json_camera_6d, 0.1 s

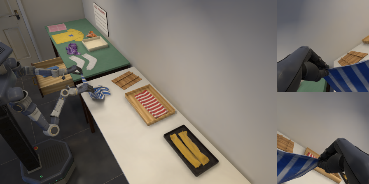R -412 -17 1743, 60 31 74, 62 -76 -19, 0, tips 15 38 125, 21 51 126, 4 49 125, -13 47 122, -28 49 109. L -560 -188 1936, 60 31 74, -62 76 19, 0, tips 15 -37 126, 22 -49 125, 4 -49 126, -12 -47 122, -28 -49 110. Base. Camera 2159, 0 -75 -66
{"right": {"position": [-0.412, -0.017, 1.743], "rotation": [-0.503, -0.573, 0.647, 0.623, -0.759, -0.187], "gripper": 0.000, "thumb": [0.015, 0.038, 0.125], "index": [0.021, 0.051, 0.126], "middle": [0.004, 0.049, 0.125], "ring": [-0.013, 0.047, 0.122], "little": [-0.028, 0.049, 0.109]}, "left": {"position": [-0.560, -0.188, 1.936], "rotation": [0.501, 0.575, -0.647, -0.623, 0.758, 0.192], "gripper": 0.000, "thumb": [0.015, -0.037, 0.126], "index": [0.022, -0.049, 0.125], "middle": [0.004, -0.049, 0.126], "ring": [-0.012, -0.047, 0.122], "little": [-0.028, -0.049, 0.110]}, "base": [0.000, 0.000, 0.000]}

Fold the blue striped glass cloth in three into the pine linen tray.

{"right": {"position": [-0.397, -0.054, 1.720], "rotation": [-0.502, -0.573, 0.648, 0.623, -0.759, -0.189], "gripper": 0.000, "thumb": [0.017, 0.059, 0.118], "index": [0.020, 0.038, 0.121], "middle": [0.005, 0.044, 0.122], "ring": [-0.013, 0.048, 0.122], "little": [-0.028, 0.049, 0.109]}, "left": {"position": [-0.547, -0.226, 1.914], "rotation": [0.501, 0.575, -0.647, -0.623, 0.758, 0.191], "gripper": 0.000, "thumb": [0.016, -0.059, 0.117], "index": [0.020, -0.038, 0.121], "middle": [0.005, -0.042, 0.123], "ring": [-0.013, -0.048, 0.122], "little": [-0.028, -0.049, 0.109]}, "base": [0.000, 0.000, 0.000]}
